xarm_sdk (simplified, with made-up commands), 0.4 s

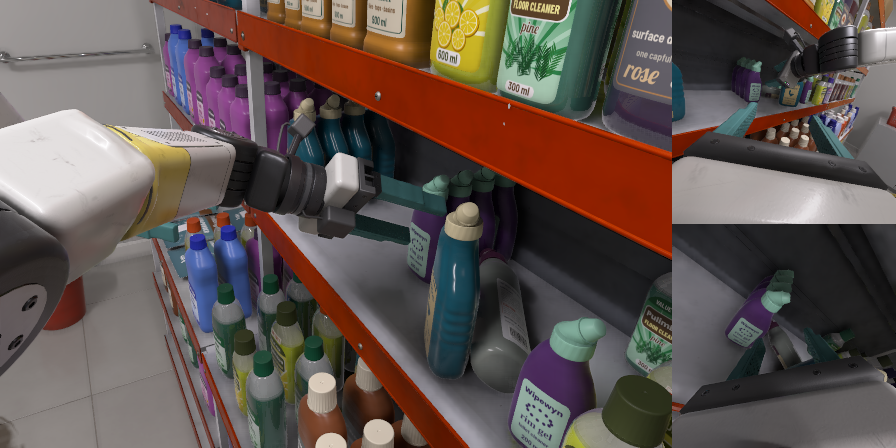R 704 249 126, 93 3 -37, 33 -52 79, 67. L 417 372 101, 84 -54 -4, -54 -84 0, 90. Camera 467 -283 431, 21 85 -48, 97 -23 2
right.set_servo_cartesian([704.0, 248.9, 126.4, 115.1, -29.4, 78.6])
right.set_gripper_position(520)
left.set_servo_cartesian([416.8, 371.8, 101.0, 176.3, -88.0, -28.9])
left.set_gripper_position(695)

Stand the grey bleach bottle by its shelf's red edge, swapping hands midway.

right.set_servo_cartesian([719.3, 238.8, 91.7, 118.4, -13.1, 73.0])
left.set_servo_cartesian([416.8, 371.6, 101.1, 176.1, -88.0, -28.7])
